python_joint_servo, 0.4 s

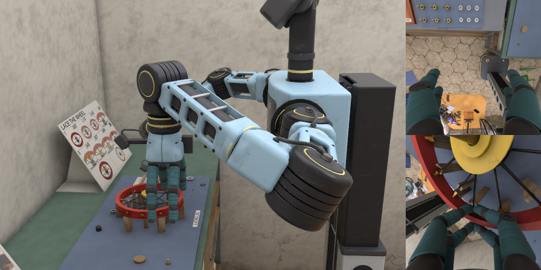R joints 88 53 -112 91 -65 80 -101, 401 -236 89, -42 23 -88, 56 -69 -45, 0, tips 19 -8 129, 19 7 129, -19 6 130, -19 -4 130. L joints 98 88 -71 127 -72 111 -47, 331 340 334, 0 0 -100, 0 -100 0, 112, tips 19 66 131, 19 -66 131, -19 -66 131, -19 66 131. Torso joints 754. Base. Camera 202 1058 683, 8 -95 -30, -100 -8 -2
right.servo_j([1.532, 0.919, -1.948, 1.582, -1.136, 1.393, -1.762])
right.gripper.move(0.000)
right.move_thumb(0.019, -0.008, 0.129)
right.move_index(0.019, 0.007, 0.129)
right.move_middle(-0.019, 0.006, 0.130)
right.move_ring(-0.019, -0.004, 0.130)
left.servo_j([1.714, 1.537, -1.234, 2.221, -1.263, 1.944, -0.828])
left.gripper.move(0.112)
left.move_thumb(0.019, 0.066, 0.131)
left.move_index(0.019, -0.066, 0.131)
left.move_middle(-0.019, -0.066, 0.131)
left.move_ring(-0.019, 0.066, 0.131)
torso.move(0.754)
base.move(0.000, 0.000, 0.000)

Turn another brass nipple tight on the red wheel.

right.servo_j([1.457, 0.882, -1.920, 1.410, -0.985, 1.463, -2.007])
right.move_thumb(0.019, 0.007, 0.122)
right.move_index(0.019, -0.016, 0.116)
right.move_middle(-0.019, -0.019, 0.114)
right.move_ring(-0.019, 0.021, 0.113)
left.servo_j([1.709, 1.541, -1.239, 2.225, -1.269, 1.936, -0.830])
torso.move(0.756)
